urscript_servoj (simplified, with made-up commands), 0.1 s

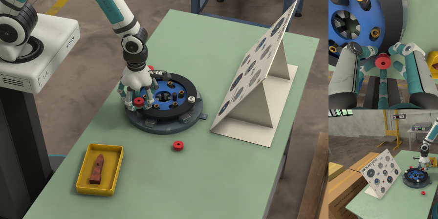R joints -8 20 133 1 27 145, 435 56 888, 0 0 -100, -73 -68 0, 48, tips 0 -32 146, 30 -10 146, 19 26 146, -19 26 146, -30 -10 146. Torso joints 698. Base. Camera 963 -1196 2108, -24 69 -68, 95 31 -2
servoj([-0.1438, 0.3563, 2.3133, 0.0107, 0.4732, 2.5265])
rq_move(178)
set_thumb([0.000, -0.032, 0.146])
set_index([0.030, -0.010, 0.146])
set_middle([0.019, 0.026, 0.146])
set_ring([-0.019, 0.026, 0.146])
set_little([-0.030, -0.010, 0.146])
set_torso([0.698])
set_base([0.000, 0.000, 0.0000])

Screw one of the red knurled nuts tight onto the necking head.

servoj([-0.1447, 0.3537, 2.3175, 0.0068, 0.4659, 2.0858])
rq_move(177)
set_index([0.031, -0.010, 0.146])
set_little([-0.031, -0.009, 0.146])
